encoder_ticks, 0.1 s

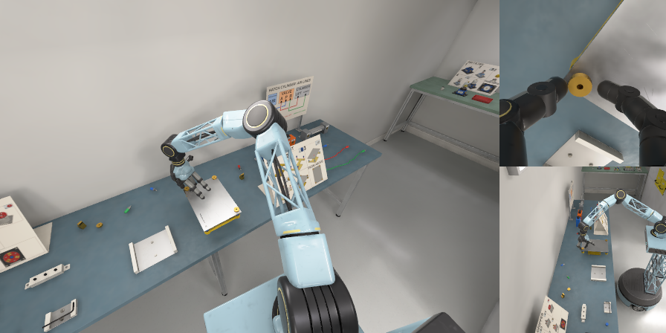R joints 17 65 55 84 -57 61 -172, 807 197 125, 1 1 -100, -74 -67 -1, 33, tips 0 -29 176, 30 123 159, 0 27 178, -30 124 157. Torso joints 631. Base. Camera 16 170 928, 68 -30 -67, -40 -92 0
2245,2787,2673,3007,1394,2744,92,33,0,-29,176,30,123,159,0,27,178,-30,124,157,631,0,0,2048

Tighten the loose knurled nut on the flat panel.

2261,2811,2714,3007,1354,2769,88,33,0,-29,175,30,125,156,0,27,178,-30,125,157,631,0,0,2048
